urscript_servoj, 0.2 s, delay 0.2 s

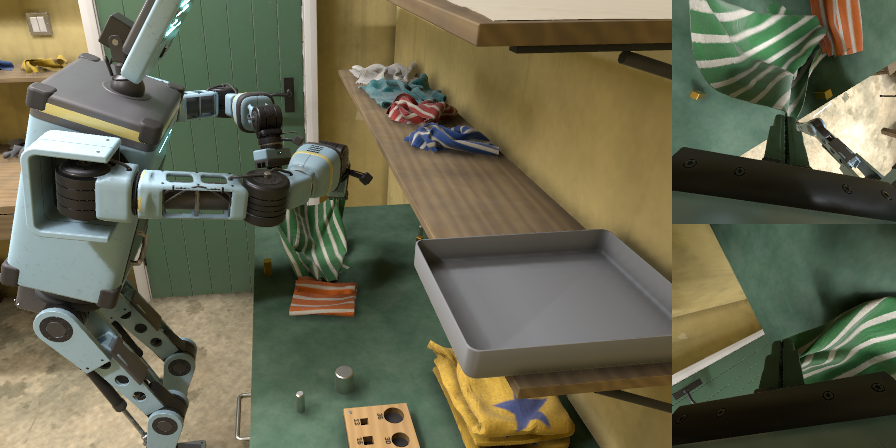R joints 102 -3 -87 61 -96 50 79, 585 175 951, 22 57 -79, -21 -76 -61, 2. L joints 94 60 -75 129 -94 71 31, 399 170 969, 10 -40 -91, -60 -75 27, 2. Torso joints 448. Base. Camera 419 -1216 1600, 9 88 -47, 99 -10 0
servoj([1.7759, -0.0486, -1.5189, 1.0641, -1.6785, 0.8810, 1.3707]) # right
rq_move(251) # right
servoj([1.6353, 1.0473, -1.3033, 2.2563, -1.6329, 1.2397, 0.5450]) # left
rq_move(251) # left
set_torso([0.448])
set_base([0.000, 0.000, 0.0000])

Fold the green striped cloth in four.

servoj([1.6939, -0.1037, -1.5271, 0.9173, -1.6763, 0.8061, 1.2018]) # right
rq_move(252) # right
servoj([1.6162, 1.0459, -1.3091, 2.2319, -1.6461, 1.2210, 0.5402]) # left
rq_move(254) # left
